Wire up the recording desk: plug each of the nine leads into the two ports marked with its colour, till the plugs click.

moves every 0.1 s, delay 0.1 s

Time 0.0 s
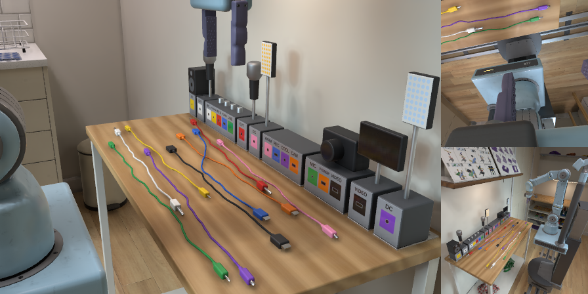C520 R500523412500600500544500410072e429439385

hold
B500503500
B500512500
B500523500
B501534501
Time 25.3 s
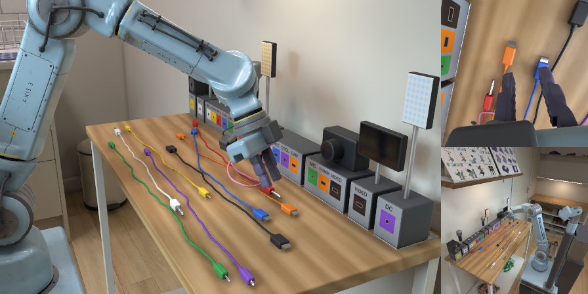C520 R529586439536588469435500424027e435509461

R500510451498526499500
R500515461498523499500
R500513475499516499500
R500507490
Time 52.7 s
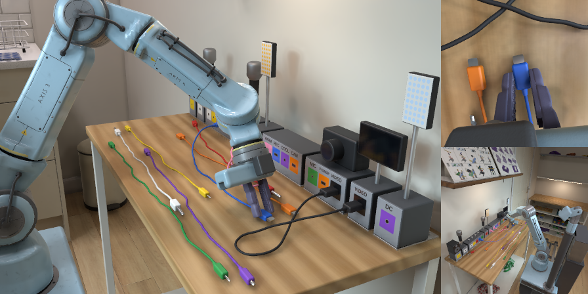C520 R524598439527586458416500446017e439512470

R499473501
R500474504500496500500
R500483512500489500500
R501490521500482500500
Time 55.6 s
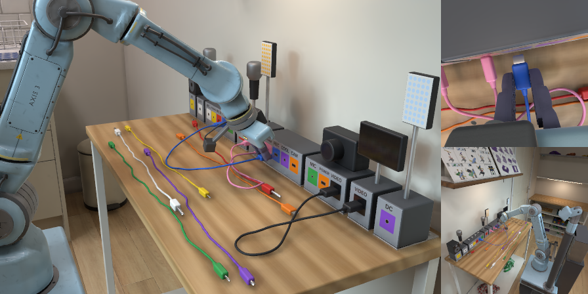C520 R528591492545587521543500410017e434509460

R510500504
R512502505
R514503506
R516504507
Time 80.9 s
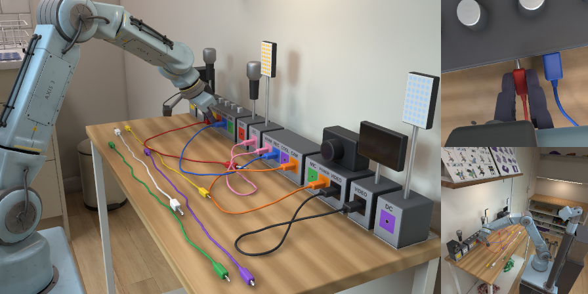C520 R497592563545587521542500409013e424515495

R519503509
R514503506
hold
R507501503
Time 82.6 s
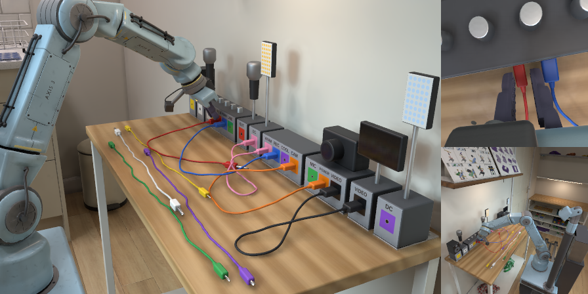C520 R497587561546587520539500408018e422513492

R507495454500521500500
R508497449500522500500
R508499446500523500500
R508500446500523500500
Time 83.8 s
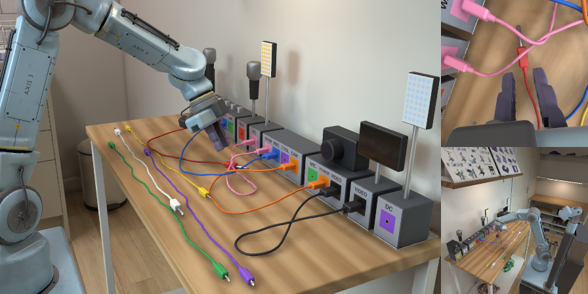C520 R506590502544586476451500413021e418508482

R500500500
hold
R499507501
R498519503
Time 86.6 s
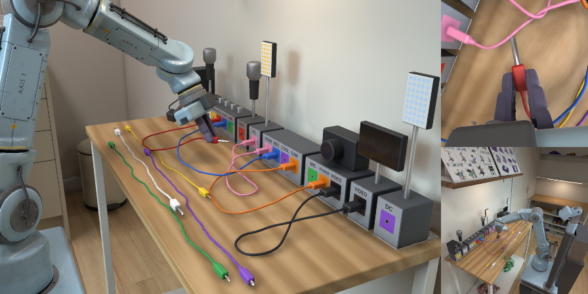C520 R499586509546587482464500407013e413506478

R501500512500482500500
R501500506
hold
hold
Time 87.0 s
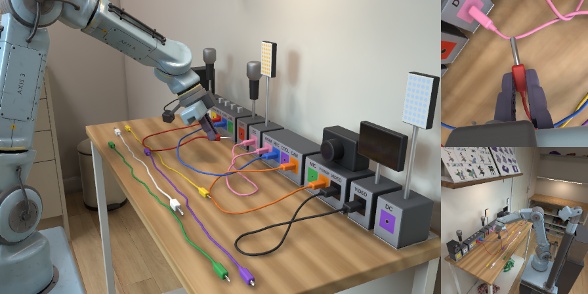C520 R499586512548587489479500402013e413505477

hold
hold
hold
R500501500
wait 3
R501500507500490500500
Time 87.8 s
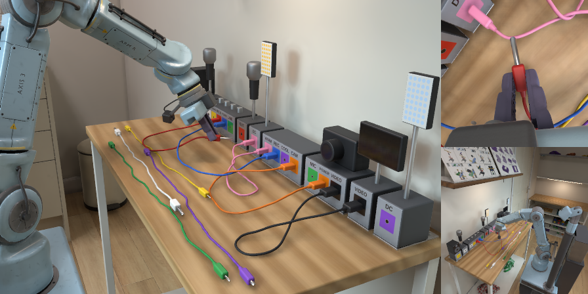C520 R499587512548587489479500402013e413505477

R502499514500480500500
R502499517500476499500
R501500517501476499500
R500501517501476500500
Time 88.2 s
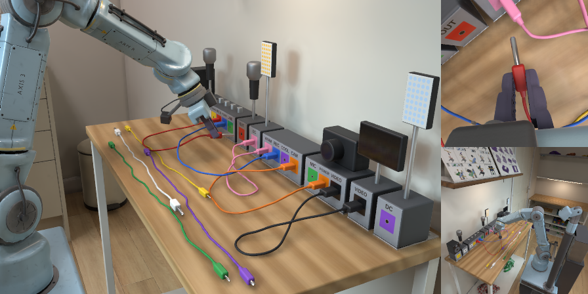C520 R500587519550587505511500401013e414505475

R501503516500477500500
R501506515500480500500
R502509513500483500500
R505509510500490500500
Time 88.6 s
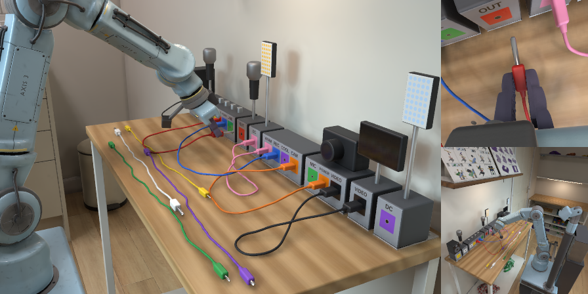C520 R501589525546587520541500409013e418505473

R509507507
R507504504
hold
R500500499
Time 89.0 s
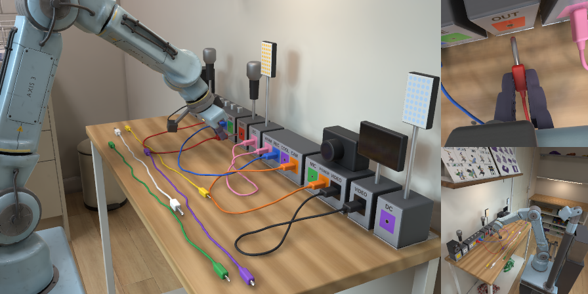C520 R503591527545587521543500410013e421507475

hold
R500500500
R503501502
R506501503
R508501504
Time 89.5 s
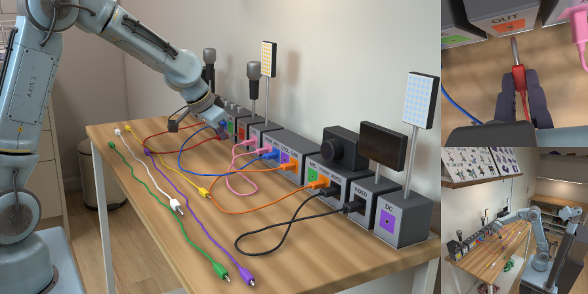C520 R504592528545587521543500410013e422507476

R508500504
R511500505
R513500506
R516501507
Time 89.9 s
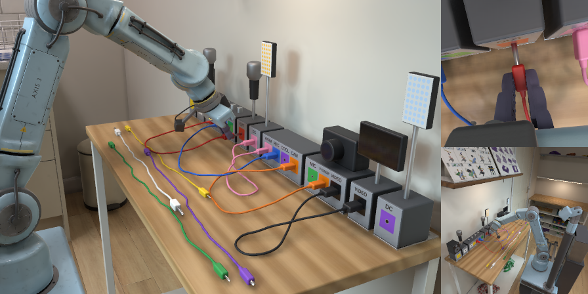C520 R509592530545587521543500410013e425509478

R516501507
R518502508
R519504508
R515504506
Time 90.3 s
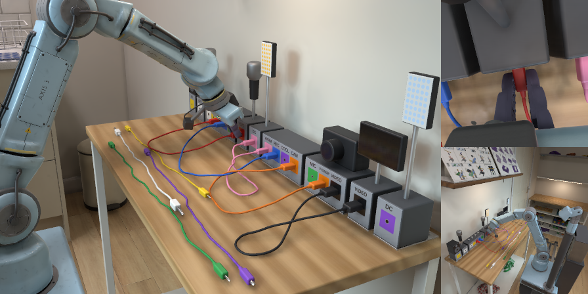C520 R513592532544588520542500409013e429511481

R514503505
R508502503
R502500500
R501500500
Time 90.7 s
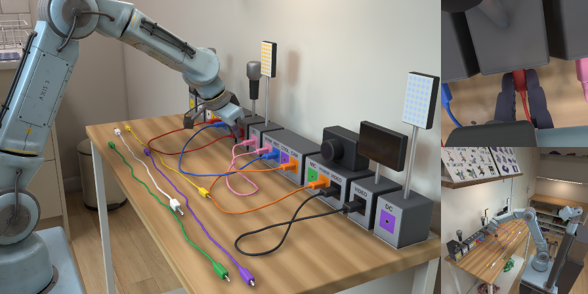C520 R513592532544588520543500409013e428511480

hold
hold
R501500500501500499510
R501500500501500499505
hold
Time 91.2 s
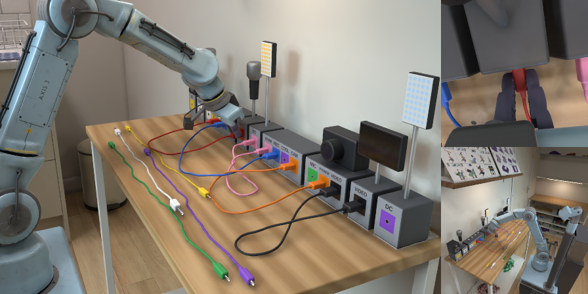C520 R513592532544587521543500410016e428510480

R501500499500500499500
R499496498
R495489497
R488485500500496500500
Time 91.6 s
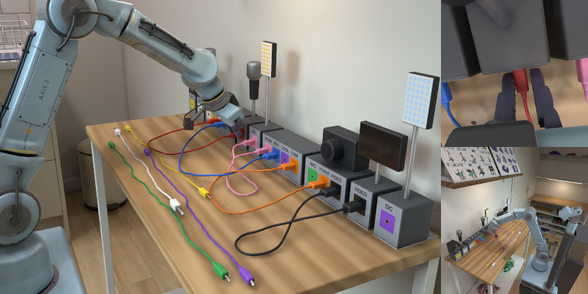C520 R512591532545587521543500410018e427510479

R480486507500489500500
R471492515500482500500
R463495520500478500500
R457497523500475500500
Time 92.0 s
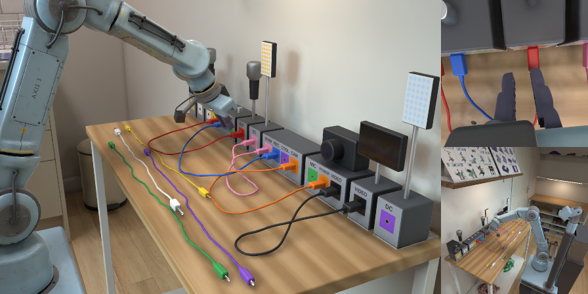C520 R502586536540587530559500420018e422507473

R457499524500474500500
R458499523500475500500
R457500523500475500500
R456500523500474500500
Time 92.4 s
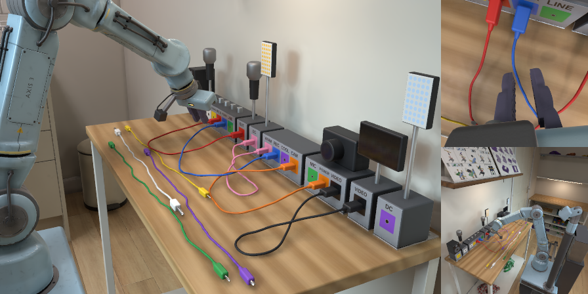C520 R484585546526587542585500447018e418505470

R456501522500474500500
R457500522500474500500
R457500521500475500500
R456501521500474500500
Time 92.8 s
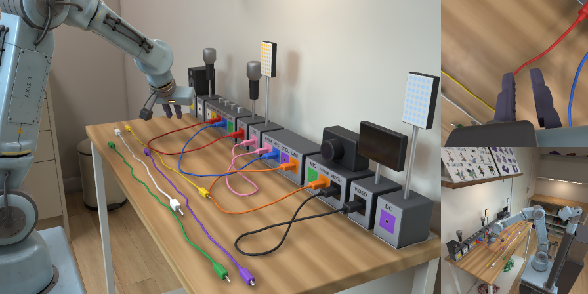C520 R465585555509587549599500483018e417504469

R456501521500474500500
R458502521500475501500
R457504521500475501500
R461509519500477500500
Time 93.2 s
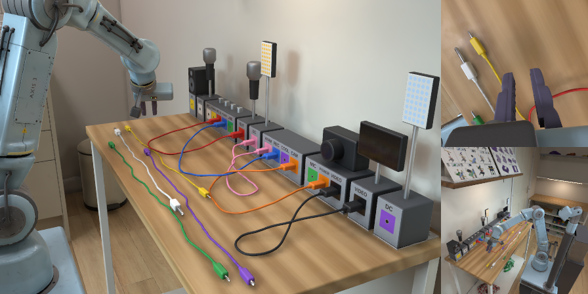C520 R445586564489587549598500521018e420506473

R468515515500480500500
R479514510500486500500
R491507504500493500500
hold
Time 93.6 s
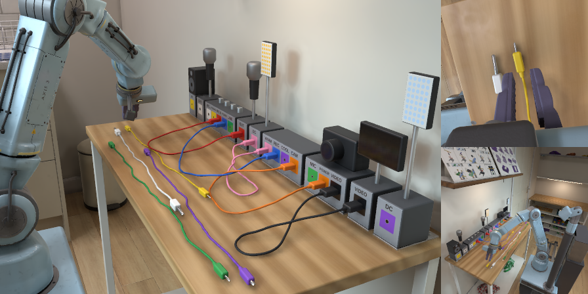C520 R433591570477587544589500546018e424508477

hold
hold
hold
R498512505500499500500
R497524509
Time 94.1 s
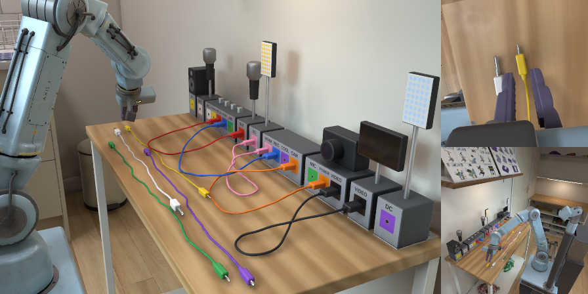C520 R433591570477587544589500546018e425509478

R498523507500499501500
R499513502501499501482
R500505500
hold
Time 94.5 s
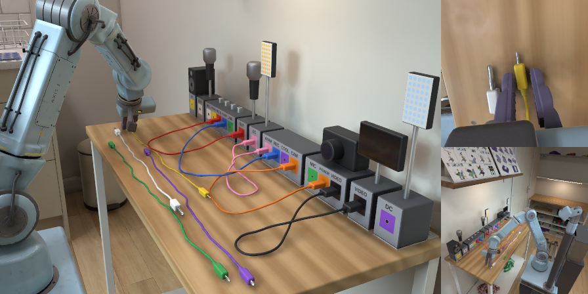C520 R432600572476586544588500548012e429511481

hold
hold
hold
R500499500
